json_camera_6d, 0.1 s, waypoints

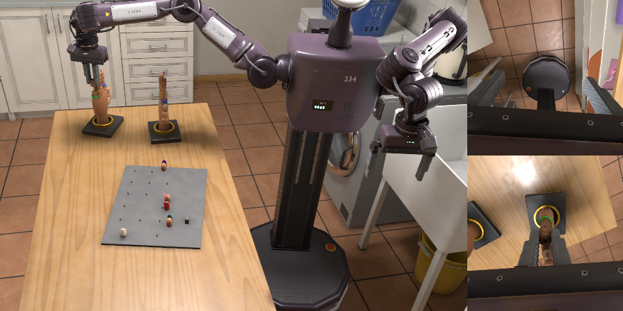R -476 -254 1545, -6 80 59, -98 -15 11, 16. L 377 42 1072, -6 80 59, -100 -5 -3, 110. Base. Camera 1829, 6 -81 -59
{"right": {"position": [-0.476, -0.254, 1.545], "rotation": [-0.183, 0.575, -0.797, -0.981, -0.153, 0.115], "gripper": 0.016}, "left": {"position": [0.377, 0.042, 1.072], "rotation": [-0.002, 0.593, -0.805, -0.998, -0.046, -0.032], "gripper": 0.110}, "base": [0.000, 0.000, 0.000]}

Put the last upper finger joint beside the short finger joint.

{"right": {"position": [-0.477, -0.240, 1.557], "rotation": [-0.174, 0.577, -0.798, -0.983, -0.145, 0.109], "gripper": 0.000}, "left": {"position": [0.376, 0.042, 1.072], "rotation": [-0.002, 0.592, -0.806, -0.998, -0.047, -0.032], "gripper": 0.110}, "base": [0.000, 0.000, 0.000]}
